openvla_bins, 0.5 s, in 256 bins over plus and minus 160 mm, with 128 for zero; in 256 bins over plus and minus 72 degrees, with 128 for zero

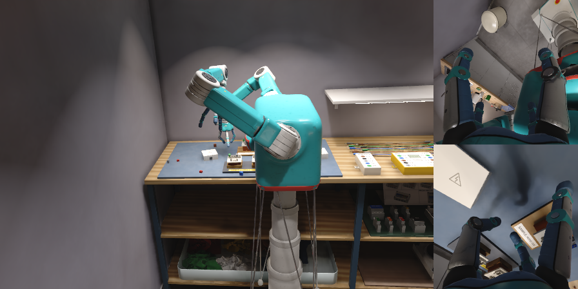R 66 -19 2089, 10 93 36, 99 -11 -1, 26, tips 0 -20 123, 93 0 112, 0 20 123, -92 0 112. L 6 -81 1388, 0 99 -13, 14 13 98, 126, tips 0 73 123, 73 0 123, 0 -73 123, -73 0 123. Base. Camera 864, -7 -93 -37

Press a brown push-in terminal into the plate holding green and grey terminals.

100 101 218 127 117 126 53 128 128 128 130 128 126 128 128 128 124 128 125 128 128 128 128 128 128 255 128 128 128 128 128 128 128 128 128 128 128 128 128 128 128
